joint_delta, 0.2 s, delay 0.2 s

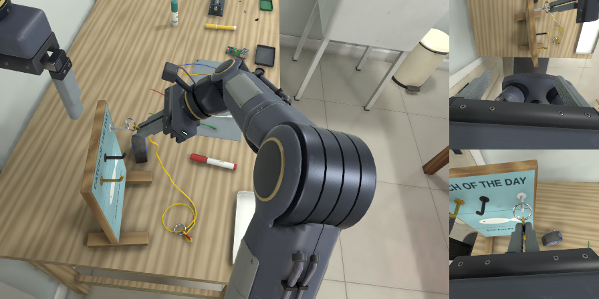R joints -16 44 -8 80 40 68 70, 506 33 1040, -17 76 -63, 97 23 0, 4. L joints -44 10 -9 75 -15 106 32, 359 115 1269, 0 0 -100, 0 -100 0, 110. Torso joints 529. Camera 124 -135 1589, 56 -1 -83, 15 -98 11

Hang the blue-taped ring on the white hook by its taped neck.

R568549561521589494405496
